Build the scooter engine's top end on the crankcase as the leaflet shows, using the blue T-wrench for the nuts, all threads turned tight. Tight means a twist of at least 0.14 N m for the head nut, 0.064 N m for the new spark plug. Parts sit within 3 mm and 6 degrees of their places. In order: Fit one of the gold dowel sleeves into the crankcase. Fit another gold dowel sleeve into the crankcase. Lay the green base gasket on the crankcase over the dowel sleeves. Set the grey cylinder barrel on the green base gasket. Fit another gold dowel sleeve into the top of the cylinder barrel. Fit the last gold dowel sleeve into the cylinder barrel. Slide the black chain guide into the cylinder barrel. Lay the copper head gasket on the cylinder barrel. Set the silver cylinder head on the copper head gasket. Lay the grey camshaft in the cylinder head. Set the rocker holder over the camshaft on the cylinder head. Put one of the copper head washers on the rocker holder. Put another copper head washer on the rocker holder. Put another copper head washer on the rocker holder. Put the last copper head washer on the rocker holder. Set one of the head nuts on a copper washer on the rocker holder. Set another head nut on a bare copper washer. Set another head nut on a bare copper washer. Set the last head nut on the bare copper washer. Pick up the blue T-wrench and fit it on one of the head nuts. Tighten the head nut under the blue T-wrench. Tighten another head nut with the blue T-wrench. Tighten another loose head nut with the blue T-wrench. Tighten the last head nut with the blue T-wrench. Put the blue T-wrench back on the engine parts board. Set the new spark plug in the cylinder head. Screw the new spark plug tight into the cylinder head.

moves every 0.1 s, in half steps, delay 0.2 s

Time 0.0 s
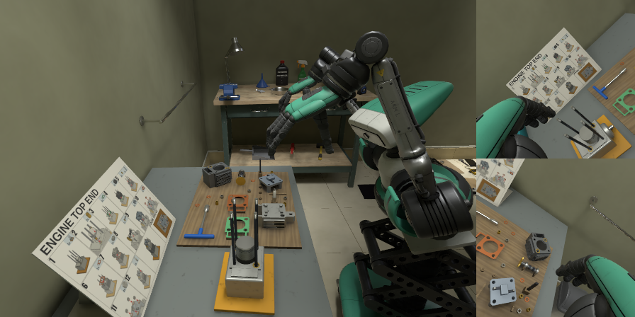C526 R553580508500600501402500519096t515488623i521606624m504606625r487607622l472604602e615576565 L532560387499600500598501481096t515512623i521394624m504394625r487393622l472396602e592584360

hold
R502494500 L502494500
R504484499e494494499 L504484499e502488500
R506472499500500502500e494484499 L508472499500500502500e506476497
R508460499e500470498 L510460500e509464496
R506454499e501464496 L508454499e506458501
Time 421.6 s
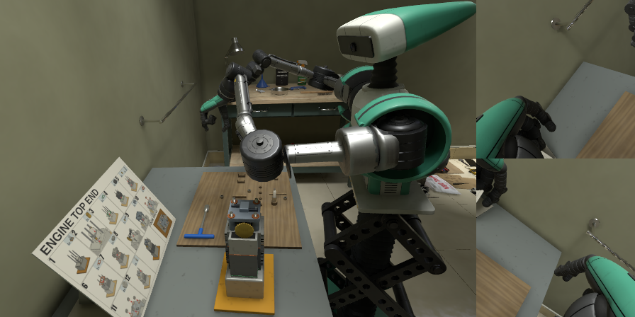C526 R496581529500600499400500505096t515487623i523604625m506606625r490540566l478539559e591559568 L477583484500600500592500461051t518496624i514405625m506456574r490460566l478460559e512569396

Lt498507499
hold
hold
Le498482490
Le495452483
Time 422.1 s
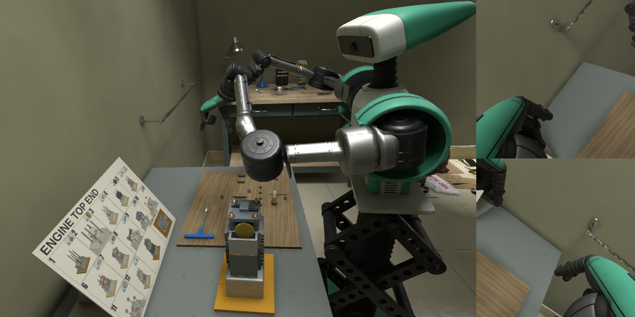C526 R496581529500600499400500505096t515487623i523604625m506606625r490540566l478539559e591559568 L477583484500600500592500461071t516512623i515396624m506456574r490460566l478460559e512569396

Le496432476
Le499428476
L500498498e504428479
L500498498e509426482
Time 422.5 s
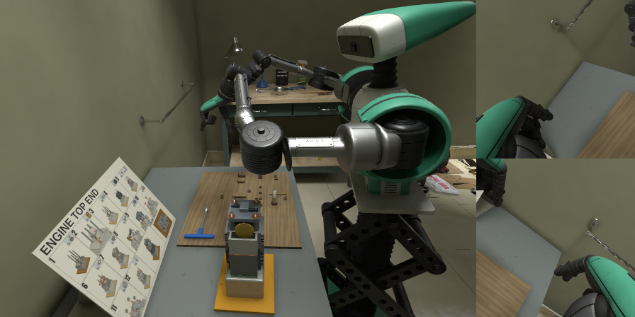C526 R496582529500600499400500505096t515487623i523604625m506606625r490540566l478539559e591559568 L477583484500600500592500461071t515513623i515396624m506456574r490460566l478460559e511560393

Le512428488
L500498498e517430493
Le518438497
L500498498500498500500e512462500
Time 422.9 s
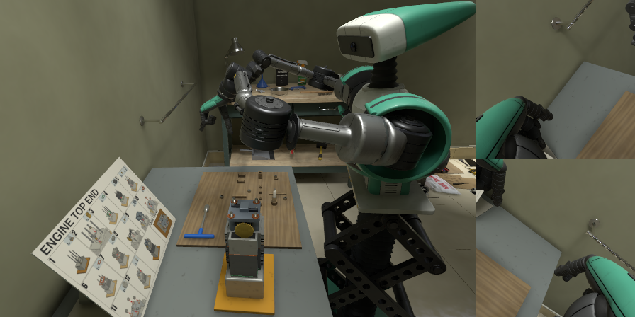C526 R496581529500600499400500505096t515487623i523604625m506606625r490540566l478539559e591559568 L477583484500600500592500460071t515513623i515396624m506456574r490460566l478460559e514541389

Le504486501
hold
hold
hold
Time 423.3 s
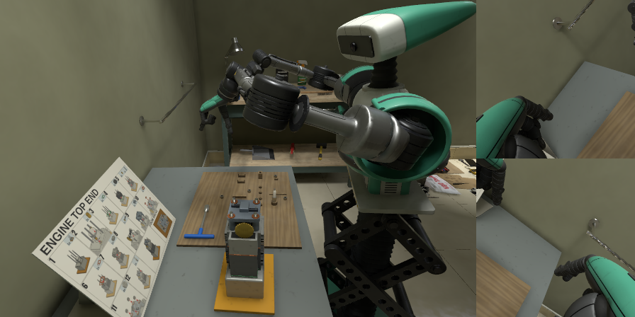C526 R496581529500600499400500505096t515487623i523604625m506606625r490540566l478539559e591559568 L477583484500600500592500461071t515513623i515396624m506456574r490460566l478460559e515536389

L500500500
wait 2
L500518500t500497501i500501500
L502540500t500492502i500503501
L502564500t500491501i500505500e494520499
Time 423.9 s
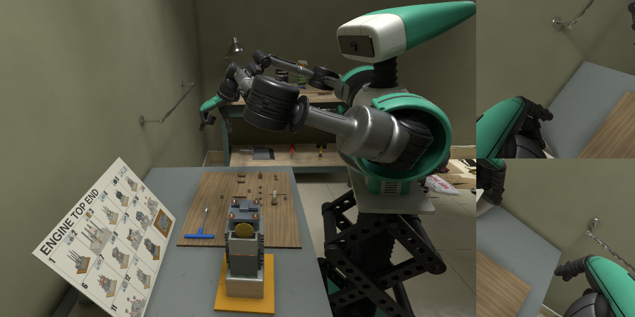C526 R496581529500600499400500505096t515487623i523604625m506606625r490540566l478539559e591559568 L477584484499600500592500461070t515512623i515397625m506456574r490460566l478460559e515537389

L500580500t499491501i499506500e492526501
Re500502500 L502594500t499494500i499509500e490536502
L502598500t500494500e490542502
L502602500t500491500i500502498e491542508
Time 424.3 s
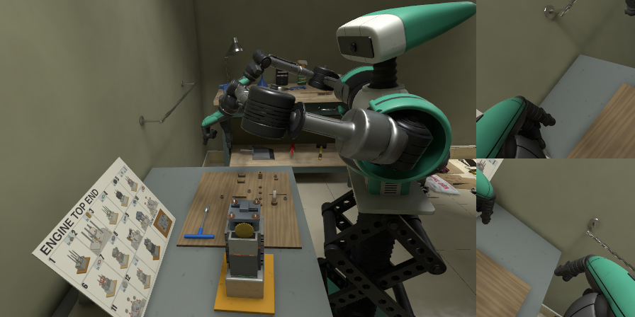C526 R496581529500600499400500505096t515487623i523604625m506606625r490540566l478539559e591559568 L477601484500600500592500461054t515501625i515408627m506456574r490460566l478460559e513543389

L504602499t500489500i500505499e492546512
L502600500t500490500i500509500e494546509
L502600500502500500500t500490500i500511500e496546511
L502598498t500491500i500510500e497550515
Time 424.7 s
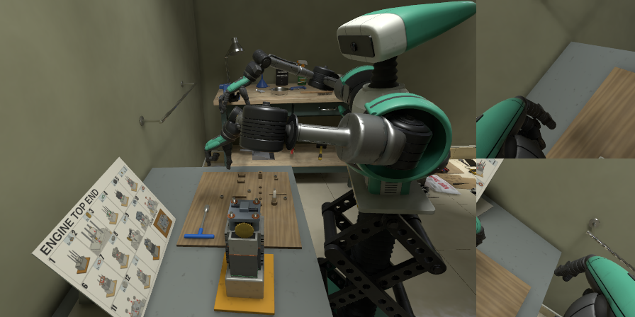C526 R496581529500600499400500505096t515487623i523604625m506606625r490540566l478539559e591559568 L478623484500600500592500461038t515489625i515416626m506456574r490460566l478460559e512552391

L502588500500500500500t500491500i500511500e499548516
L502570500t500492500i500508500e500538512
L502548500t500492500i500507500e501524508
L502524498t500496500i500505500
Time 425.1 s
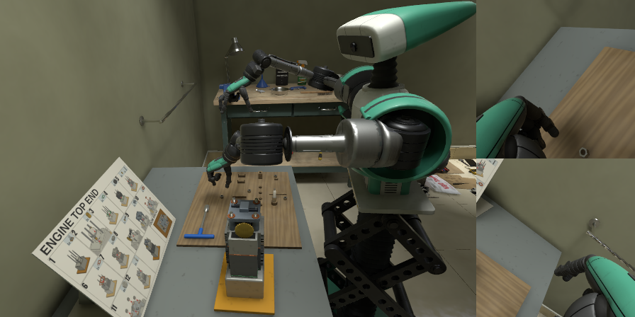C526 R496581529500600499400500505096t515487623i523604625m506606625r490540566l478539559e591559568 L478642484501600500592499461021t515478625i515429626m506456574r490460566l478460559e511562394

Lt500498499i500505499
L500498500t500498499i500502499
Lt500499500
Li500499500
B494496500
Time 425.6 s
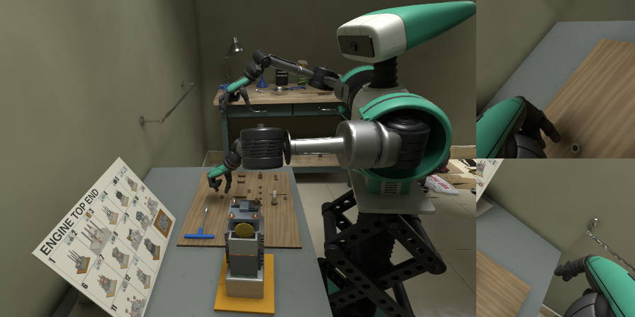C526 R496581529500600499400500505096t515487623i523604625m506606625r490540566l478539559e591559568 L478645484500600500592500461013t515473624i515434625m506456574r490460566l478460559e512564395

B484490501
B474484502
B467479502
B463476502
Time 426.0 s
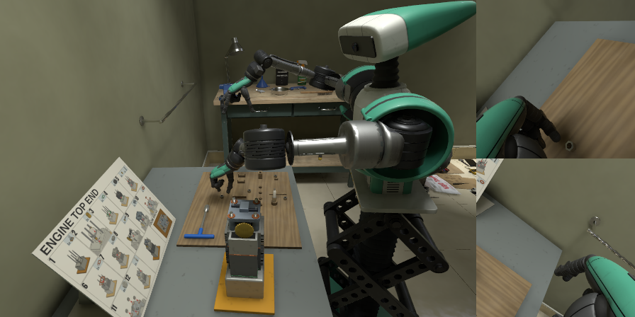C526 R501582530501600500400501504096t515487623i523604625m506606625r490540566l478539559e597559570 L484646485501600500592499461013t515473625i515434625m506456574r490460566l478460559e519564397

B462476502
B466479502
B473483502
L495502497 B482489501
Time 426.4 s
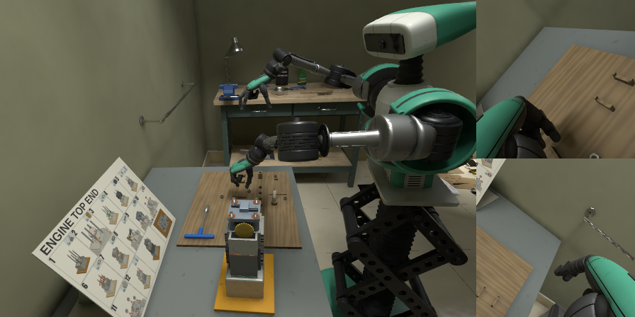C526 R520581537500600499400500504096t515487623i523604625m506606625r490540566l478539559e614559577 L503645492500600500592500462013t515473625i515434625m506456574r490460566l478460559e536564403

hold
hold
hold
hold
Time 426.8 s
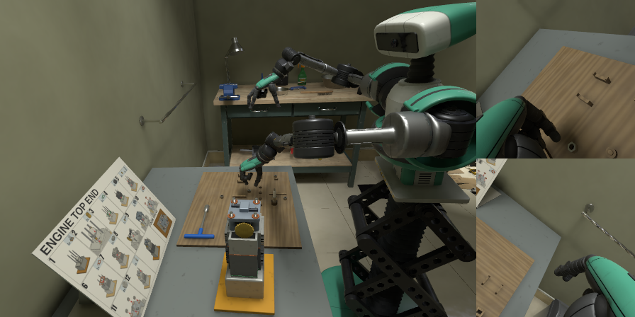C526 R525581538500600499400500504096t515487623i523604625m506606625r490540566l478539559e619559578 L508645493500600500593500462013t515473625i515434625m506456574r490460566l478460559e542564404

hold
L504498501
L500510508
L497522515500502500500
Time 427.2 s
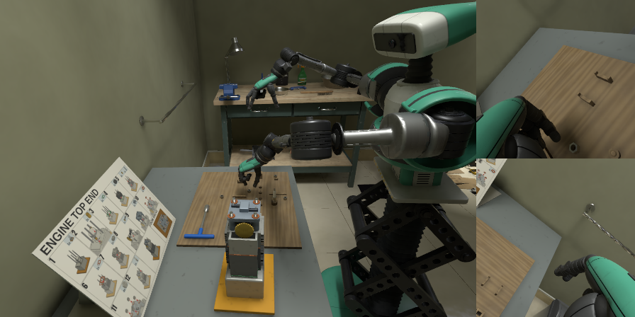C526 R524581538500600499400500504096t515487623i523604625m506606625r490540566l478539559e619559578 L508645493500600500593500462013t515473625i515434625m506456574r490460566l478460559e541564404

L498528513
L501526504
L502522500
L502516500
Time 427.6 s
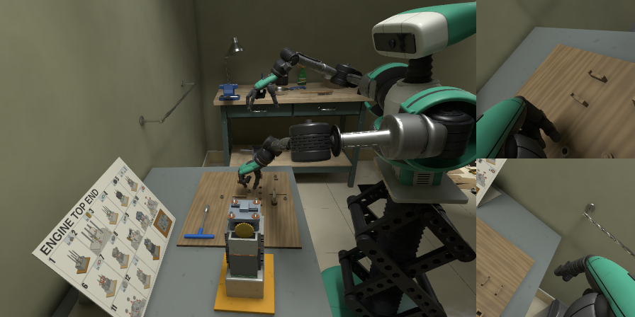C526 R524582538500600499400500504096t515487623i523604625m506606625r490540566l478539559e619559578 L507650495501600500592499461013t515473625i515434625m506456574r490460566l478460559e542567407

L500508500
hold
hold
Lt500497500i500502500
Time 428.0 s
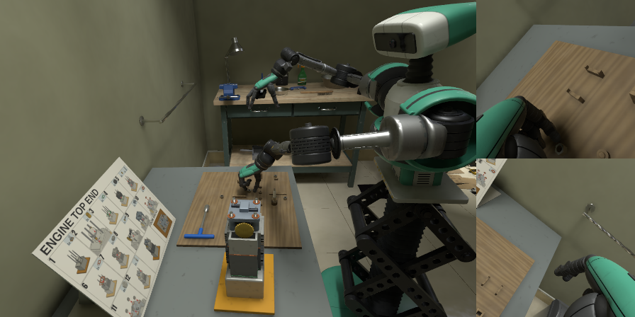C526 R524581538500600499400500504096t515487623i523604625m506606625r490540566l478539559e619559578 L507653495500600500592500461013t515473625i515434625m506456574r490460566l478460559e542569408

Lt500494500i500504500
hold
Lt500495500i500504500
L500500500t500495500i500504500
Lt500495500i501504500
